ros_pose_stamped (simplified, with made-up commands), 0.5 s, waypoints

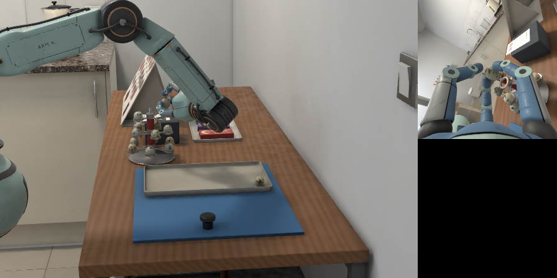R 533 34 188, -4 100 -4, 10 -4 -99, 23, tips 0 -18 146, 19 8 146, -18 8 146. Base. Camera -391 -1524 637, 54 79 -30, 82 -57 -1
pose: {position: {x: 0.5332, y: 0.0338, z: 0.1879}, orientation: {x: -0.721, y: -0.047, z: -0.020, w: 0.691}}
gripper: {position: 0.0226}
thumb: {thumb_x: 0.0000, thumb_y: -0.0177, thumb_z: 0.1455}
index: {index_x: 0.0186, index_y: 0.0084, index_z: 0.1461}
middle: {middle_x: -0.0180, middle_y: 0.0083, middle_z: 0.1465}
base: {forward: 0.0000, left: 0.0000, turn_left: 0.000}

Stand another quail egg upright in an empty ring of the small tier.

pose: {position: {x: 0.5327, y: 0.0417, z: 0.1820}, orientation: {x: -0.719, y: -0.049, z: -0.022, w: 0.693}}
gripper: {position: 0.0076}
thumb: {thumb_x: 0.0000, thumb_y: -0.0171, thumb_z: 0.1448}
index: {index_x: 0.0133, index_y: 0.0074, index_z: 0.1443}
middle: {middle_x: -0.0125, middle_y: 0.0071, middle_z: 0.1445}
base: {forward: 0.0003, left: 0.0001, turn_left: 0.000}
